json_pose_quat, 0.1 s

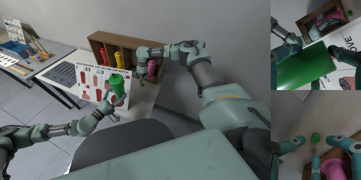R 608 -206 888, 0 0 -100, 94 -33 0, 44, tips 0 -30 147, 26 15 146, -26 15 147. L 424 -15 994, 62 -79 -1, -3 -1 -100, 56, tips 0 32 145, 32 -18 146, -34 -21 146. Base. Head -15 52. Camera 99 -19 1438, 59 -16 -79, -26 -97 0
{"right": {"position": [0.608, -0.206, 0.888], "rotation": [0.002, -0.816, -0.578, 0.001], "gripper": 0.044, "thumb": [0.000, -0.030, 0.147], "index": [0.026, 0.015, 0.146], "middle": [-0.026, 0.015, 0.147]}, "left": {"position": [0.424, -0.015, 0.994], "rotation": [0.220, -0.241, 0.669, -0.668], "gripper": 0.056, "thumb": [0.000, 0.032, 0.145], "index": [0.032, -0.018, 0.146], "middle": [-0.034, -0.021, 0.146]}, "base": [0.000, 0.000, 0.000], "head": [-0.262, 0.909]}

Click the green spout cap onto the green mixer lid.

{"right": {"position": [0.611, -0.220, 0.860], "rotation": [-0.001, -0.816, -0.578, -0.002]}, "left": {"position": [0.423, -0.015, 0.994], "gripper": 0.041, "thumb": [-0.001, 0.021, 0.141], "index": [-0.002, -0.012, 0.133], "middle": [0.003, -0.005, 0.129]}}
